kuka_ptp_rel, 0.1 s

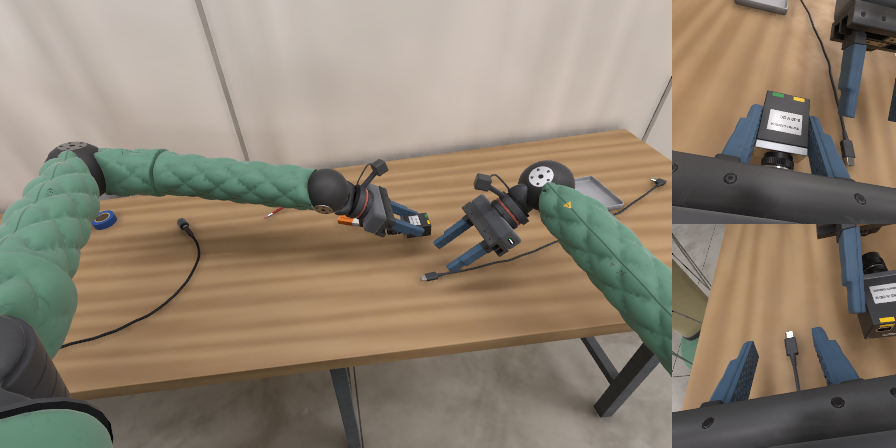R joints 63 22 -64 89 -63 91 -75, 698 97 67, -63 51 -59, 63 77 0, 56. L joints 78 66 -91 124 54 -28 -152, 740 198 68, 59 -60 -54, -71 -70 -1, 44. Torso joints 563. Camera 211 -117 607, 52 55 -65, 65 -75 -11

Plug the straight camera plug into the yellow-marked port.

R: PTP_REL {A1 -0.18, A2 -0.10, A3 -0.12, A4 0.00, A5 -0.19, A6 -0.15, A7 -0.08}
L: GRIP(28.0)
